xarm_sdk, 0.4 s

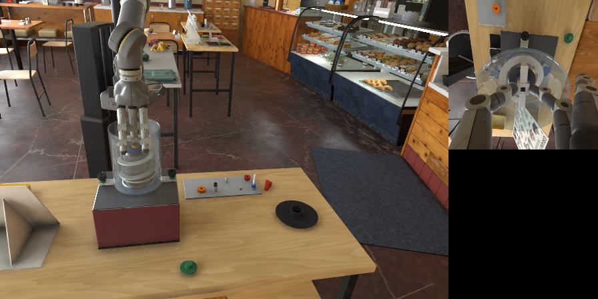R 357 -548 345, 1 -2 -100, 44 -90 2, 18, tips 0 -22 175, 30 108 170, 0 19 178, -30 96 176. Base. Camera 800 -1384 787, -16 87 -47, 97 21 6
arm.set_servo_cartesian([356.8, -548.4, 344.6, 178.9, 0.1, 25.8])
arm.set_gripper_position(102)
arm.move_thumb(0.0, -22.2, 175.3)
arm.move_index(30.3, 108.2, 170.2)
arm.move_middle(0.0, 19.3, 177.6)
arm.move_ring(-30.3, 95.7, 175.6)
base.move(0.0, 0.0, 0.0)

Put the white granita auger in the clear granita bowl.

arm.set_servo_cartesian([356.6, -548.0, 334.4, 178.8, 0.1, 25.8])
arm.set_gripper_position(20)
arm.move_thumb(0.0, -10.8, 171.0)
arm.move_index(30.3, 108.3, 170.3)
arm.move_middle(0.0, 0.3, 170.4)
arm.move_ring(-30.3, 95.4, 175.8)
